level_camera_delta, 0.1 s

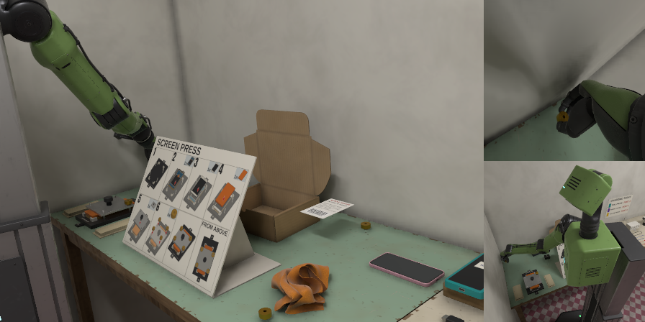R -353 471 1752, 4 100 2, 41 -3 91, 16, tips 15 32 124, 23 64 125, 5 63 125, -10 43 55. Base. Camera 528, -3 26 97, 99 10 0

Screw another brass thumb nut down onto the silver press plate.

R525498492501502497485t502519494i499489496m500492497r500500500 B500500500
